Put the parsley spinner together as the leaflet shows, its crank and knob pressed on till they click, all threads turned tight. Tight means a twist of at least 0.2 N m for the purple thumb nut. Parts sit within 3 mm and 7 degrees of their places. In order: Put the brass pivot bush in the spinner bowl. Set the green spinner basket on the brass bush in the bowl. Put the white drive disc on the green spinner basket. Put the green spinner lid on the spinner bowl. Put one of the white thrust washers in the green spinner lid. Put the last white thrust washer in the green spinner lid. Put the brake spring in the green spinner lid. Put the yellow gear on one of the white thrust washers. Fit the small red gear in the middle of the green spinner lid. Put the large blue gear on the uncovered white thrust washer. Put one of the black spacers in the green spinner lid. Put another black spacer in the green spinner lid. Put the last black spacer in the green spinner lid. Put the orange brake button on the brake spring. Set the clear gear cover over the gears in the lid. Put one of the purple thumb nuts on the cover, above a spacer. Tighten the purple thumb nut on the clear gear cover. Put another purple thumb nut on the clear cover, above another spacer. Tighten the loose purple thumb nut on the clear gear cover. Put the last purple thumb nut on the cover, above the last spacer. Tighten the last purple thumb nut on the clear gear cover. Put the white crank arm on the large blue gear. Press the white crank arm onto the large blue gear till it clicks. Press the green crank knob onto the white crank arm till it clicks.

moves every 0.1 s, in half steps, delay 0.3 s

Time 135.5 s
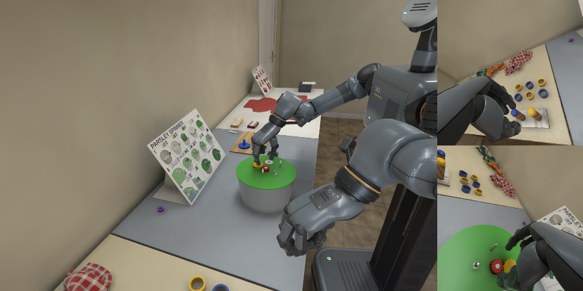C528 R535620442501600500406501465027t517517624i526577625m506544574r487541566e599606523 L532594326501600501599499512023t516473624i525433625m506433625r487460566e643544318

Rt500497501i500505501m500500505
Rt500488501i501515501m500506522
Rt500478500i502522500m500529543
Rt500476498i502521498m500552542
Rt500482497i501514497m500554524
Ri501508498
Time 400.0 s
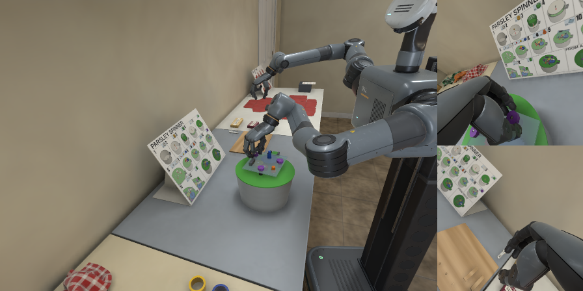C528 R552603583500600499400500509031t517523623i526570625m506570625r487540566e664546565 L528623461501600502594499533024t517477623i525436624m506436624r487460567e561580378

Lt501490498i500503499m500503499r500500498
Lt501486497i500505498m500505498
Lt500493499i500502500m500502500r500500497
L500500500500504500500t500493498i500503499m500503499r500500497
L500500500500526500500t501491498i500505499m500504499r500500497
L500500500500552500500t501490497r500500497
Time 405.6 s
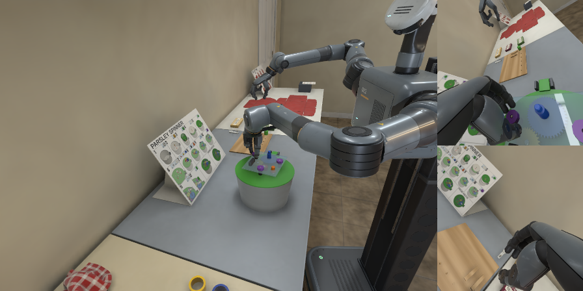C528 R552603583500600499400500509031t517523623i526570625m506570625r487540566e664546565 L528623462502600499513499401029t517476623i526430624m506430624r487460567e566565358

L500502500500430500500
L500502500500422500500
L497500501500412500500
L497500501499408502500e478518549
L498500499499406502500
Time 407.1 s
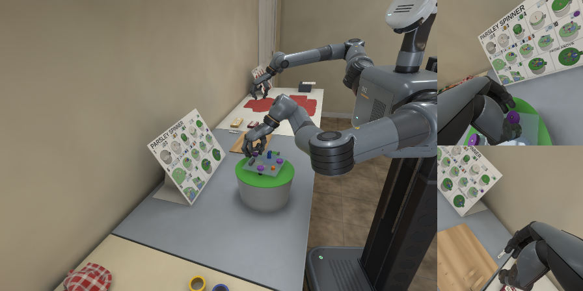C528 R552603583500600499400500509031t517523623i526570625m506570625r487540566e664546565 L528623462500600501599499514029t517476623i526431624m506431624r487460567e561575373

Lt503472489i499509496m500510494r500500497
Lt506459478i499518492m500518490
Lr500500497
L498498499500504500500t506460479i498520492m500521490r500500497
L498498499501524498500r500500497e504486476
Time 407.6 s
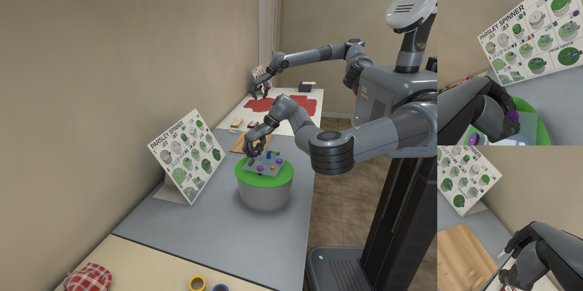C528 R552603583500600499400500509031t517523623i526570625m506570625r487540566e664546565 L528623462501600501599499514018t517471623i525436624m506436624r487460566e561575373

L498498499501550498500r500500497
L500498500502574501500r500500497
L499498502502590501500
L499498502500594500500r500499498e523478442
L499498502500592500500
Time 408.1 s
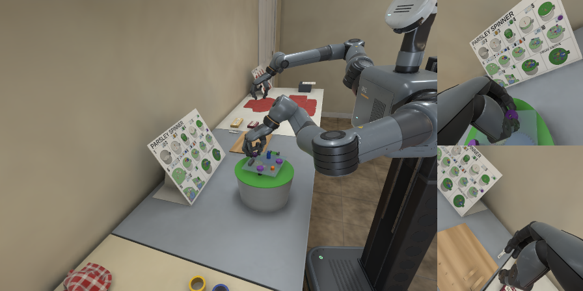C528 R552603584500600499400500509031t517523623i526570625m506570625r487540566e664546565 L528624462502600501600498496015t517469623i525438623m506437623r487459561e562573369

L499498502503584499500
L499498502503576499500r500499499
L499498502502570501500
L499498502502564501500
L500498504503560499500
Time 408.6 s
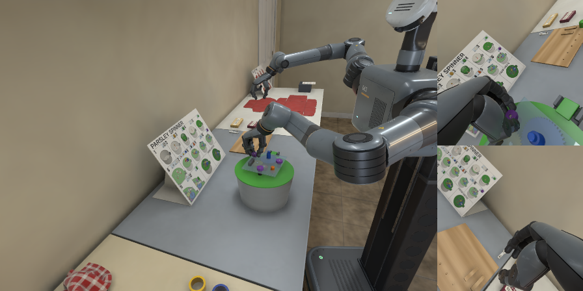C528 R552603583500600499400500509031t517523623i526570625m506570625r487540566e664545565 L528624461502600499565498424015t517469623i525438623m506437623r487458558e567568356

L500498504501562498500
L500498504500566500500
L501498503500570500500
L503498503501576498500t503459478m500519491
L503498503501584498500
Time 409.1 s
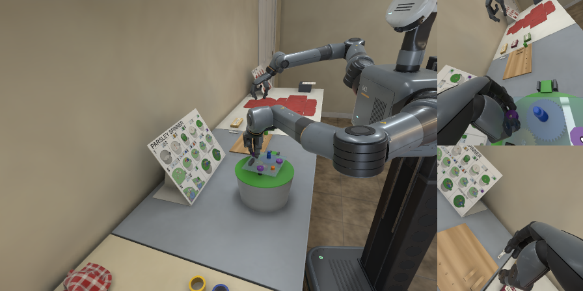C528 R552603583500600499400500509031t517523623i526570625m506570625r487540566e664545565 L528624461502600499510499401015t518469623i525438623m506437623r486458557e566565357

L501498503500592500500e475510581
L501498503500598500500
L501498503501600498500
L504500502501598498500t500460479m500518491
L504498500500584500500e497490582
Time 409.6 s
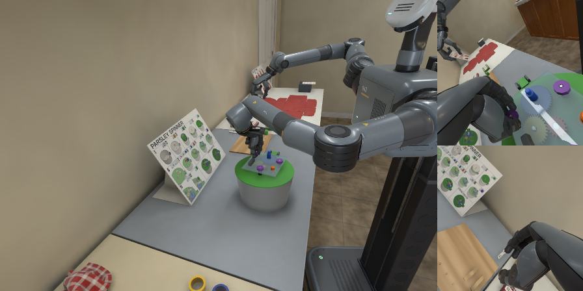C528 R552603583500600499400500509031t517523623i526570625m506570625r487540566e664545565 L528624461501600498441499419014t520469623i525437624m506438623r486458557e560570372

R501498498 L504498500500568500500
L504498502498540499500t495461479
hold
L503498499
Lt493461479
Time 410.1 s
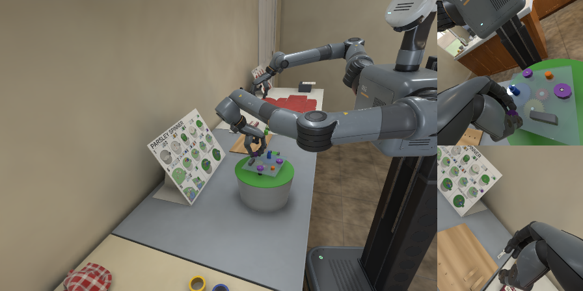C528 R552603583500600499400500509031t517523623i526570625m506570625r487540566e664544565 L528624461500600499401500485012t525467622i525438623m506439623r486458557e558569394

Lt496469486i499515494m500514493
Lt497489497i500505499m500505498
Lt500501500i500499500m500499500
Lt500501500i500499500
Lt499501500i500498500m500498500
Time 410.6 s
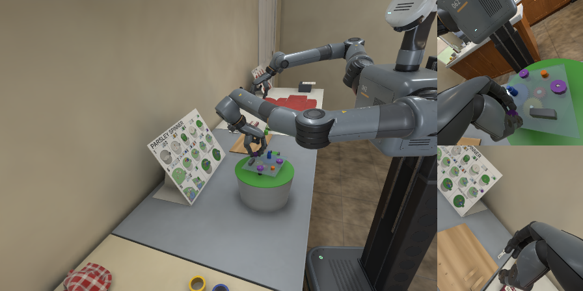C528 R552603583500600499400500509031t517523623i526570625m506570625r487540566e664545565 L528624461500600499400500490012t525467622i525438623m506439623r486458557e558569396

Lt499501500i500498500m500498500
Lt498506500i501494500m500495500r500501501
Lt494507500m500493500r500501505
Lt493506500i500497501m500495501r500502506
Lt494502501m500498501r500501506
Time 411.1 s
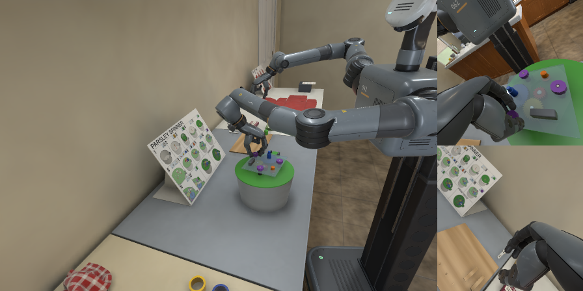C528 R552603583500600499400500509031t517523623i526570625m506570625r487540566e664545565 L528623461500600499400500491019t525471623i525435624m506436624r486458557e558569396

L502500501t497500500r500501505
hold
L500500500r500500502
Li500499500
Lt499500500
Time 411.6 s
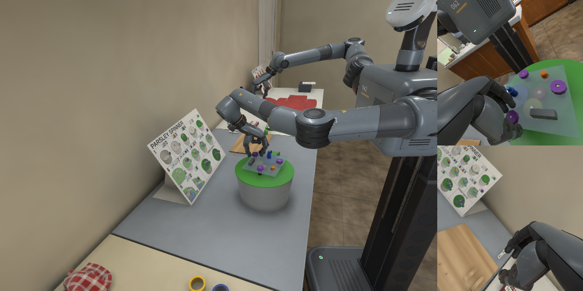C528 R552603583500600499400500509031t517523623i526570625m506570625r487540566e664545565 L528623461500600499400500492031t518478624i526430625m506430625r487460564e558569397

R500498500t500498500i500503500m500502500 L500496500
R497482503500504500500 L501478498
R491468505500508500500i500502500e495506502 L500460491500498500500
R479476508500518500500 L499466462500488500500e498484449
R466494513500528500500 L498482429500476500500e501488409
R458518516500534500500 L495494402500468500500
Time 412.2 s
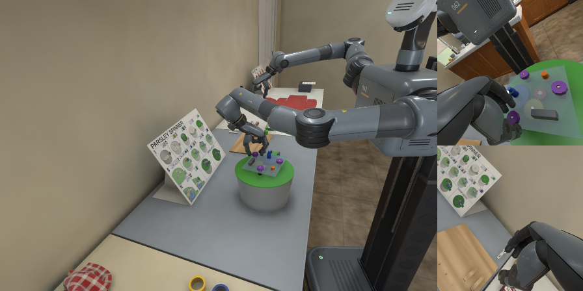C528 R552602584500600499400500510033t516522623i526571625m506571625r487540566e664544565 L528623461500600499400500492031t517477623i526430625m506430625r487460566e558569396

R455536517502536501500 L494500390500464500500
R455550517502534501500 L495502391501464498500
R458562521502536501500 L497504392501464498500
R460566522502536501500 L496502394499464497500e544490404
R460566522502536501500 L496502394498464499500e548484414
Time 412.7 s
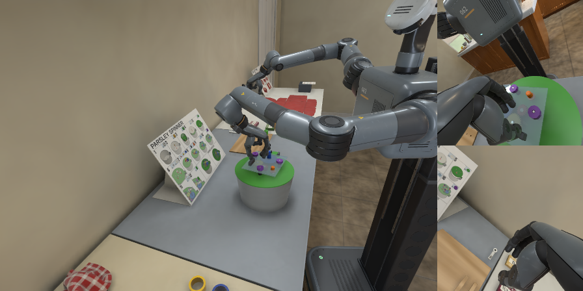C528 R543602588500600499406501535035t516521623i526573625m506572625r487540566e655544567 L527617442499600499405499469031t517477623i526430625m506430625r487460566e560567373

R458566521502536501500e464504502 L496504394500464500500e553484418
R458568521502536501500e424514499 L497504392501464498500e557488425
R456568520500536500500 L495500393501464498500e557486435
R454562519502536501500 L495502393500464500500e558482442
R460568522502536501500 L495502391498464499500
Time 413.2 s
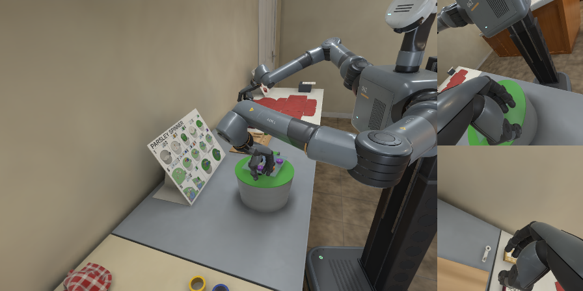C528 R533618593501600499421501561035t516521623i526573625m506572625r487540566e637544569 L527617415500600498419499442031t517477623i526430625m506430625r487460566e573565346

R458564521502536501500 L497502392498464499500
R458566521500536500500 L496502394500464500500
R459566519500536500500e414544467 L495502391500464500500
R462560518502532501500 L495502391500464500500
R467550516502528501500 L496502394500464500500
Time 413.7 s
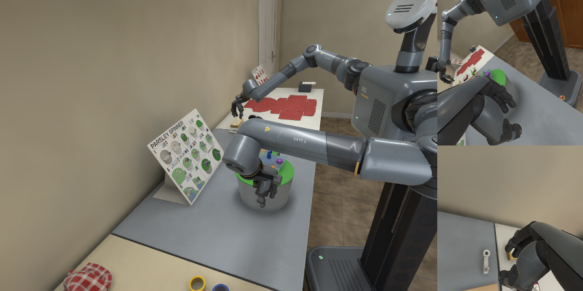C528 R520637599501600499449501586035t516521623i526573625m506572625r487540566e615550566 L526618383501600499446499416031t517477623i526430625m506430625r487460566e589560331

R475540511502522501500 L497502403500466500500
R483530508502516501500 L496502413500470500500
R491516505 L497502433498478499500
L499500454498484499500
L500500474
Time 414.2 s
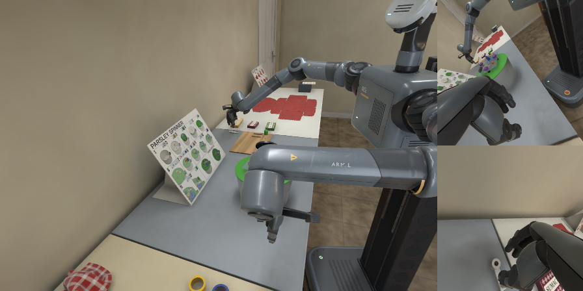C528 R510652604500600499474501597035t516521623i526573625m506572625r487540566e596563557 L524619354501600500478500402031t517477623i526430625m506430625r487460566e601556325

hold
R501500503500502500500 L500500500500500500500
L499500502
hold
hold
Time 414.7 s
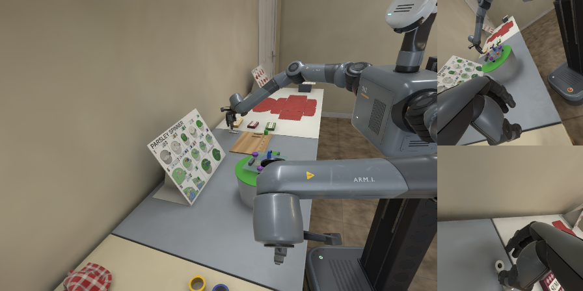C528 R509654605500600500477500597035t516521623i526573625m506572625r487540566e594566555 L524619343502600499490499400031t517477623i526430625m506430625r487460566e603556324

hold
R498498499
hold
hold
hold
R500510500500494500500
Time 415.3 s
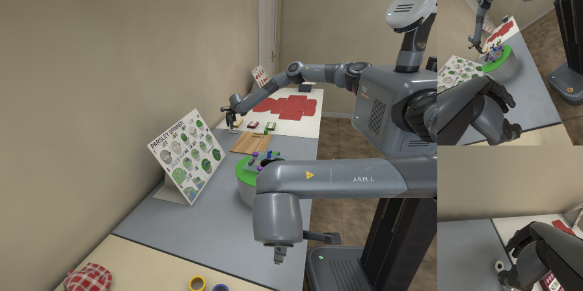C528 R509654605500600500478500598035t516521623i526573625m506572625r487540566e593566555 L524619343502600499490499400031t517477623i526430625m506430625r487460566e603556324

R500520500500490500500
R500524500500488500500
R498522499500490500500
R498520499
R498516499500498500500
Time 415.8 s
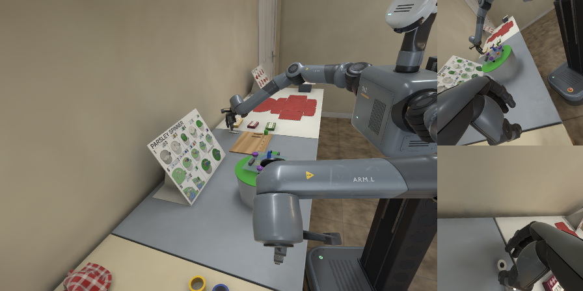C528 R509656605500600500473500596035t516521623i526573625m506572625r487540566e593567555 L524619343502600499490499400031t517477623i526430625m506430625r487460566e603556324

R500514500
R503514499
hold
R500502500
hold
